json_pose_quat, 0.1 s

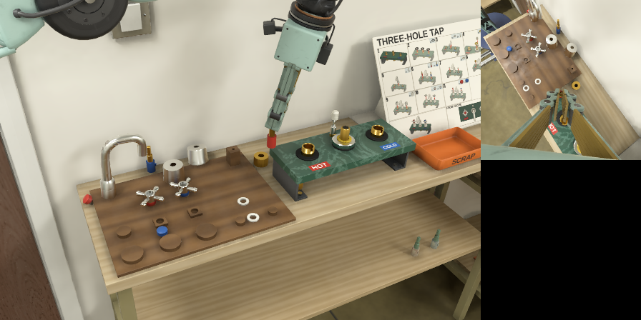R 1061 250 170, -19 16 -97, 67 74 -1, 7. Camera 588 -576 720, 35 74 -57, 91 -42 1
{"arm": {"position": [1.061, 0.250, 0.170], "rotation": [0.117, -0.357, -0.926, -0.039], "gripper": 0.007}}

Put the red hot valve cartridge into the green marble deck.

{"arm": {"position": [1.082, 0.239, 0.177], "rotation": [0.107, -0.474, -0.872, -0.056], "gripper": 0.000}}
